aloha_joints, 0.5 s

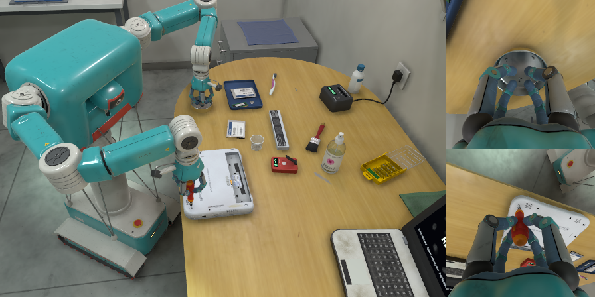R joints 90 47 -62 75 92 -99 -50, 566 -204 879, -1 3 -100, -14 99 3, 17, tips 0 -16 121, 14 0 122, 0 14 122, -16 0 122. L joints 76 84 -75 138 -92 78 17, 333 292 776, 0 0 -100, 58 -82 0, 22, tips 0 17 123, 18 0 123, 0 -18 123, -18 0 123. Torso joints 287. Base. Camera 921 -764 1674, -30 65 -69, 90 44 3
[1.328, 1.463, -1.304, 2.410, -1.606, 1.353, 0.291, 0.17, 0.000, 0.017, 0.123, 0.018, 0.000, 0.123, 0.000, -0.018, 0.123, -0.018, 0.000, 0.123, 1.574, 0.822, -1.087, 1.317, 1.608, -1.728, -0.881, 0.13, 0.000, -0.016, 0.121, 0.014, 0.000, 0.122, 0.000, 0.014, 0.122, -0.016, 0.000, 0.122, 0.287, 0.000, 0.000, 0.000]

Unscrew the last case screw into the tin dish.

[1.340, 1.472, -1.294, 2.416, -1.590, 1.361, 0.291, 0.17, 0.000, 0.017, 0.123, 0.018, 0.000, 0.123, 0.000, -0.018, 0.123, -0.018, 0.000, 0.123, 1.599, 0.830, -1.108, 1.339, 1.603, -1.718, 0.305, 0.01, 0.000, 0.014, 0.098, -0.025, 0.007, 0.086, 0.005, -0.025, 0.085, 0.023, 0.008, 0.088, 0.282, 0.000, 0.000, 0.000]
